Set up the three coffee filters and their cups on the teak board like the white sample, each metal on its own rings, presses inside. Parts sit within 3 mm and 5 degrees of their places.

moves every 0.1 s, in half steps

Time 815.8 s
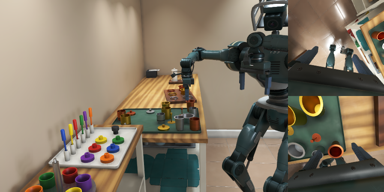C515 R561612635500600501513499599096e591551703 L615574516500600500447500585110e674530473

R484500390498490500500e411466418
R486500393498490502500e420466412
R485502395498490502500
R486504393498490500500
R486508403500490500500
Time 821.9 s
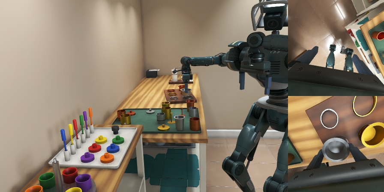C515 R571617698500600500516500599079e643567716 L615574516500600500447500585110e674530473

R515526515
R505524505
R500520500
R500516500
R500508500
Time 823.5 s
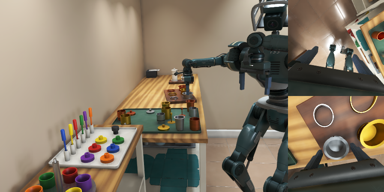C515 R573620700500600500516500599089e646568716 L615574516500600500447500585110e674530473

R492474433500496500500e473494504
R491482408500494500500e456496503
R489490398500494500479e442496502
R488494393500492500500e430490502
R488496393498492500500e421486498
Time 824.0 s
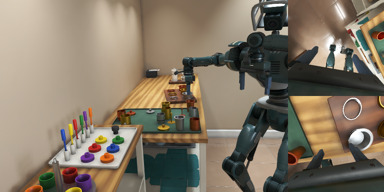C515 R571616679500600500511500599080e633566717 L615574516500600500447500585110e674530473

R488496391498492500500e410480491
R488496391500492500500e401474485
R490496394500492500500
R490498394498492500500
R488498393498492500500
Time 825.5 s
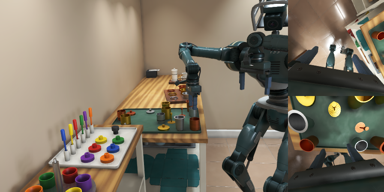C515 R562613591500600500489500599068e564539660 L615574516500600500447500585110e674530473

R489498396498490500500e483490398
R489496406500492500500
R491496418500494500500
R494498441498496502500
R497500465498498502500
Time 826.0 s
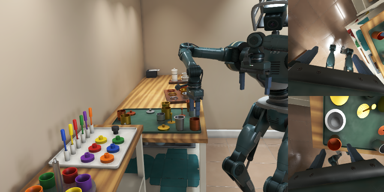C515 R559613565500600500482500598068e561538637 L615574516500600500447500585110e674530473

R497500483
hold
hold
hold
R499504504
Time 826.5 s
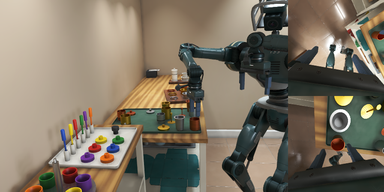C515 R559613563500600500481500598068e561539635 L615574516500600500447500585110e674530473

R498512508
R500524510
R500532508
R499538504
R500540502
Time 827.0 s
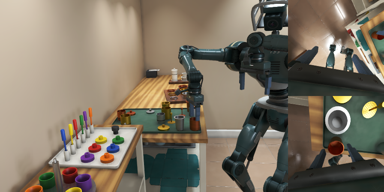C515 R559620565500600500481500598068e561542636 L615574516500600500447500585110e674530473

R500534500
R500524500
R500514500
hold
hold
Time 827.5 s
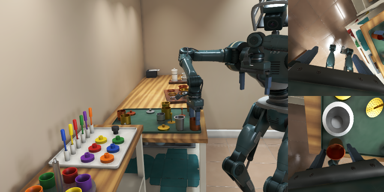C515 R559625565500600500481500598068e560545635 L615574516500600500447500585110e674530473

R500498500500500500482
hold
hold
hold
hold
hold
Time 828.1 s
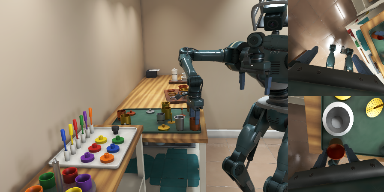C515 R559625565500600500481500598052e560545635 L615574516500600500447500585110e674530473

R500486500500500500492
R500470502
R498448508
R499432524500502500500e504460527
R497430553500508500500
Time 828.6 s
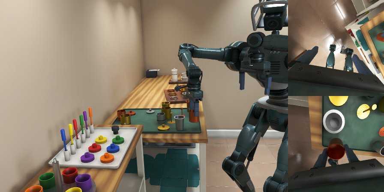C515 R558612568499600500482500598052e561539639 L615574516500600500447500585110e674530473

R496438579500512500500
R496456599500516498500
R496472607502516498500
R495484611502518500500
R495492611500518500504
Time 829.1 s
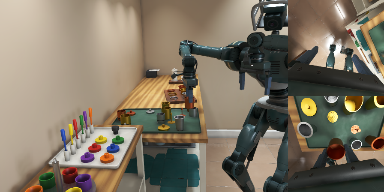C515 R557604593500600500496500600052e566536666 L615574516500600500447500585110e674530473

R495498613500518500500
R495500611502516498500e553520597
R493500611502518500500
R493500611502518500500
R495500613502518500500
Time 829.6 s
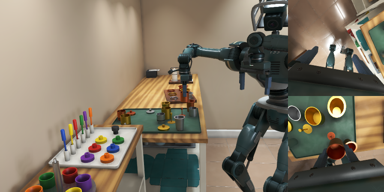C515 R556603623500600500513500599052e581544694 L615574516500600500447500585110e674530473

R493498611500516500500
R493498611500516500500
R495500613502518498500
R495500613502518500500
R493500613502518500500e573546532
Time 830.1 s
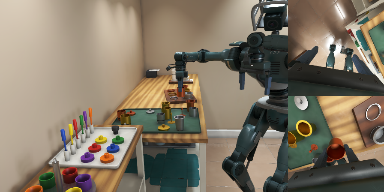C515 R554603657500600500530501595052e603557710 L615574516500600500447500585110e674530473

R493500613502518500500
R493500611500518500500
R495500611500518500500
R493500613502518500500e546494514
R493500611502516498500e536484512
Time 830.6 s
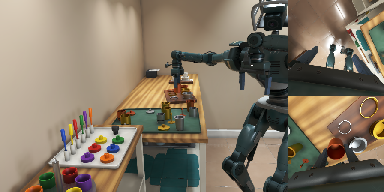C515 R552604687500600500546500589052e619563715 L615574516500600500447500585110e674530473

R493498611502516500500e529488508
R493498611502518500500e525482507
R493498613502518500500
R493498611500518500500
R493500611500518500500
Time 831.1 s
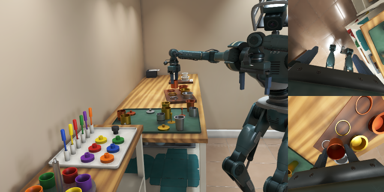C515 R551603717501600499560500580052e625560717 L615574516500600500447500585110e674530473

R493500611502518500500e490496498
R493502611502516500500e478500495
R491506611502516500500
R492512609502518500500
R492518596502516500500
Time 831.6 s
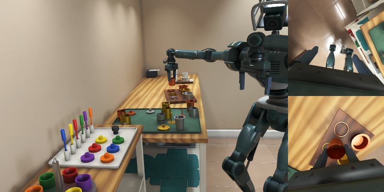C515 R550605747501600499572500569052e618557716 L615574516500600500447500585110e674530473

R491524580502512500500
R493526554502508500500
R494524527
R496514509
hold
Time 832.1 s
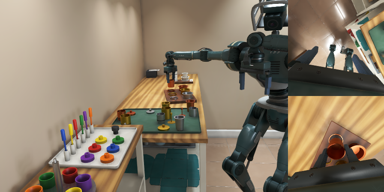C515 R549611758500600500575500566052e609555713 L615574516500600500447500585110e674530473

hold
R498498498
R498500498
R500514502
R497526504500500502500
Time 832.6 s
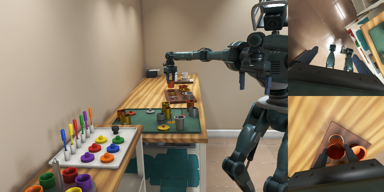C515 R549612757501600500575499566052e609555713 L615574516500600500447500585110e674530473

R497532504
R500530500e496512499
R500524500
R500518500500502500500
R500510500
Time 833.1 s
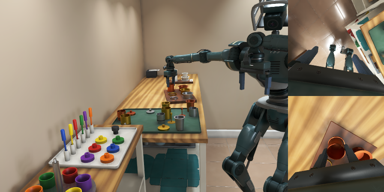C515 R548620758500600500576500565052e608557712 L615574516500600500447500585110e674530473

hold
hold
R500500500500500500510
R500500500500500500509
hold
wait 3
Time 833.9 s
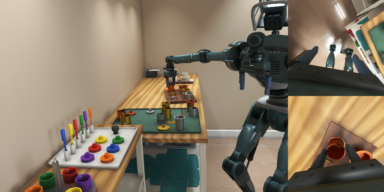C515 R548620758500600500576500565061e607557712 L615574516500600500447500585110e674530473

R500474500
R499452494498498500500
R494456460500492500500
R488472422500486500500
R484484399500480500500e542512513
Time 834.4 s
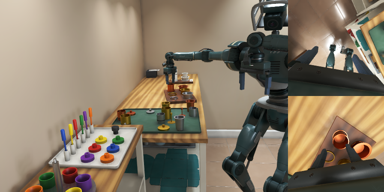C515 R547612752500600500573500568061e613557714 L615574516500600500447500585110e674530473

R484492392500474500500e527516508
R482498390500470500500
R481500388498468500512
R482502390498470500500
R481502388498470500500
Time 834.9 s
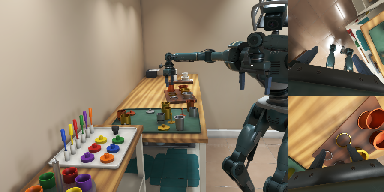C515 R543610723500600500554500584068e617558715 L615574516500600500447500585110e674530473

R483500388498468500500
R482500390498470500500e471496492
R482500390500470500500e466498489
R482500390500470500500e458494485
R482500390498470500500
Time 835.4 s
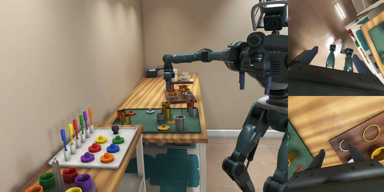C515 R538611690500600500525500597073e609556713 L615574516500600500447500585110e674530473

R482500392498470500500
R482500390500470500500
R482500392500470500500
R482500390498470500500
R482500390498470500500
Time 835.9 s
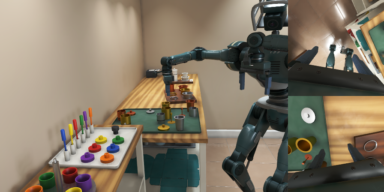C515 R533611663500600500499500600073e593551704 L615574516500600500447500585110e674530473

R482500390500470500500
R482500390500470500500
R482500390500470502500
R483500394498470500500e445480433
R484500401498472500500
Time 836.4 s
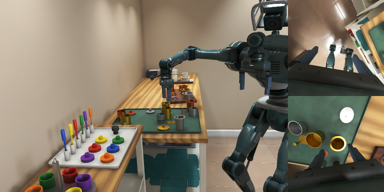C515 R529611633500600500471500596073e576547687 L615574516500600500447500585110e674530473

R485498415500476502500
R491500437500484500500
R494500462500492500500
R498500481
hold
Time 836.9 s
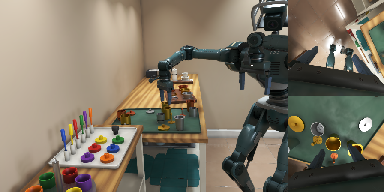C515 R526611616501600500456500590073e569545676 L615574516500600500447500585110e674530473

hold
R500500502
hold
hold
R499506496
R498512489
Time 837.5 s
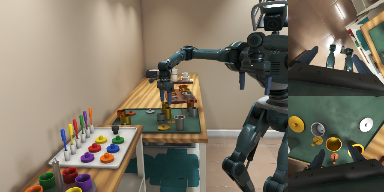C515 R526611615500600500456500590073e569545676 L615574516500600500447500585110e674531473

R499524487
R500534490
R499540494
R498538500
R500532500
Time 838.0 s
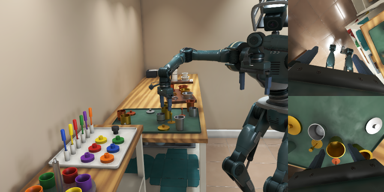C515 R526621613500600500456500590073e567548673 L615574516500600500447500585110e674531473

R500524500
R500514500
hold
hold
R500498500500500502482
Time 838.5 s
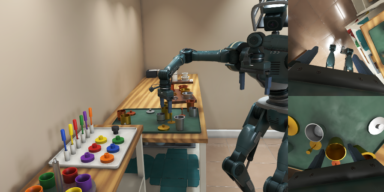C515 R526623613500600500456500590073e567549673 L615574516500600500447500585110e674531473

hold
R500500500
hold
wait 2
R500488500500500500493
R500470500
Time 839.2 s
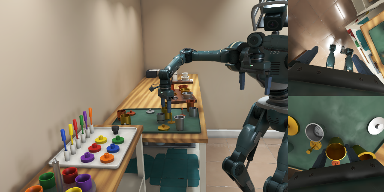C515 R526623613500600500456500590057e567549673 L615574516500600500447500585110e674531473

R500446502
R501428506500502500504
R504412519500506500500e514468521
R506410538500508498500
R511434566500514498500
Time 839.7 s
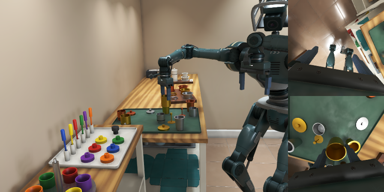C515 R526603618500600500460500591056e570543678 L615574516500600500447500585110e674531473

R514464589500520500500
R515486603500522500500
R517496606500522500500
R517500606500524500500
R515500605500524500500
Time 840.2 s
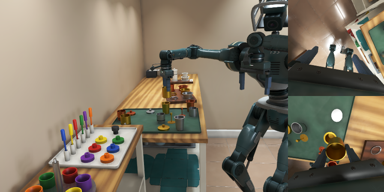C515 R530598641500600499477501597056e584547697 L615574516500600500447500585110e674531473

R517500606500522498500
R518500608502522498500
R517500606502524500500
R515500605500524500500
R516500608500522500500
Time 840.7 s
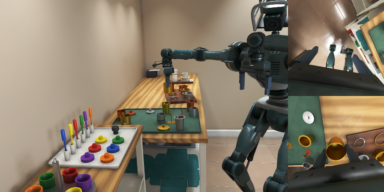C515 R534598670500600500498500600056e600554709 L615574516500600500447500585110e674531473

R516500608502522500500
R517498606502524498500e545520518
R517500604500524500500e540518515
R517504606500522500500e534516511
R517506606500522500500e529516508
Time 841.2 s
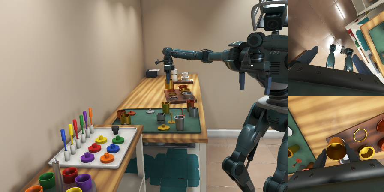C515 R539599702500600499522501598056e612559714 L615574516500600500447500585110e674530473

R515510603500522500500
R516520601502522500500
R514532587502520500500
R509538565502514500500
R506536540500508498500
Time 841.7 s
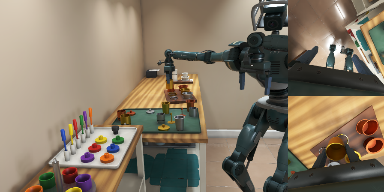C515 R543606726500600500539500592056e616560715 L615574516500600500447500585110e674530473

R503528517500504500500
R499516504
hold
hold
hold
hold
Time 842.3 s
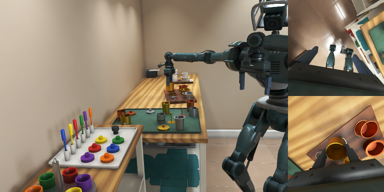C515 R543610729500600500541500591056e617560715 L615574516500600500447500585110e674530473

R508502500e506508501
R518506502e516512503
R524518503e526516503
R524528503
R514530501
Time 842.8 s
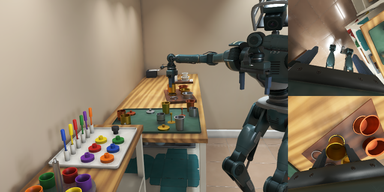C515 R548614729500600500541500591056e621563716 L615574516500600500447500585110e674530473

R506526501
R500520500
R498516500
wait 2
R500500500
hold
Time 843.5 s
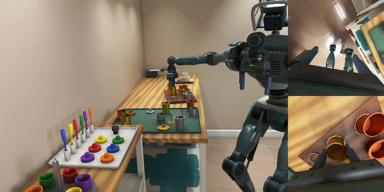C515 R548619729500600500541500591056e622564716 L615574516500600500447500585110e674530473

R500500500500500500510
R500500500500500500509
hold
hold
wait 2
R500474500
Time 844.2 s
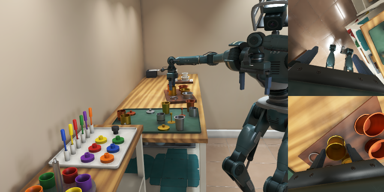C515 R548619729500600500541500591065e622564716 L615574516500600500447500585110e674530473

R501450494
R506454460e508500502
R512476425e516510501
R514490403e516510501
R518496395e512508501
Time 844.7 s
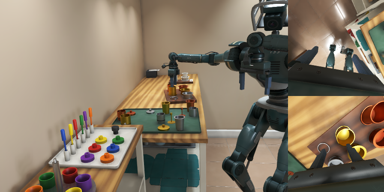C515 R550610715500600500541500591065e625564716 L615574516500600500447500585110e674530473

R518500395e504508499
R516504393e496502499
R516506393e490496500
R517504391e482494498
R516504393e474492497
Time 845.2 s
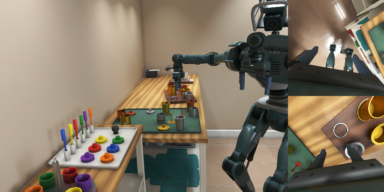C515 R555610689500600501541500591065e623564716 L615574516500600500447500585110e674530473

R516504393e461490492
R516504395e455488491
R514504393e444480486
R516504393e438478483
R516504395
